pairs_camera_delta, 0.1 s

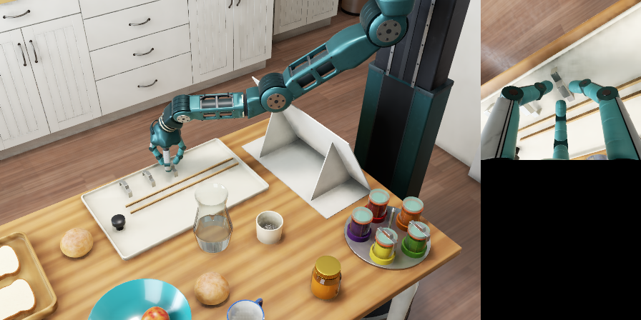R -227 9 1702, 0 76 65, 91 28 -32, 30, tips 0 -23 153, 20 12 152, -20 12 152. Base. Camera 1155, 0 -76 -65

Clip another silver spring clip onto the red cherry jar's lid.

position x=+0 y=+0 z=+0 rotation rx=+0.0 ry=-0.1 rz=+0.1 grip=-1 thumb thumb_x=+0 thumb_y=+2 thumb_z=+0 index index_x=-1 index_y=+0 index_z=+0 middle middle_x=+1 middle_y=+0 middle_z=+0 | base forward=+0 left=+0 turn_left=+0.0
